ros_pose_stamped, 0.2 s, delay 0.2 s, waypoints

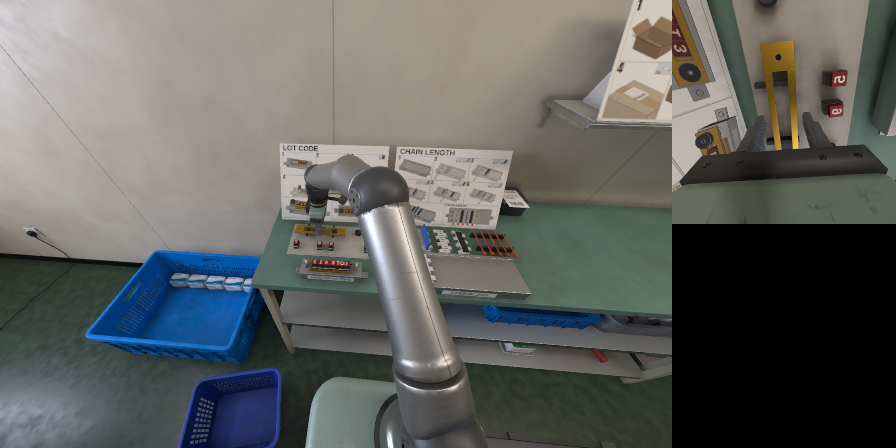R 610 274 40, 0 0 -100, -100 1 0, 53. Camera 14 158 652, 71 7 -70, 9 -100 0
pose: {position: {x: 0.6101, y: 0.2744, z: 0.0396}, orientation: {x: -0.705, y: 0.709, z: -0.002, w: 0.002}}
gripper: {position: 0.0528}

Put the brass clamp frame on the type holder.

pose: {position: {x: 0.6101, y: 0.2739, z: 0.0305}, orientation: {x: -0.705, y: 0.709, z: -0.001, w: 0.001}}
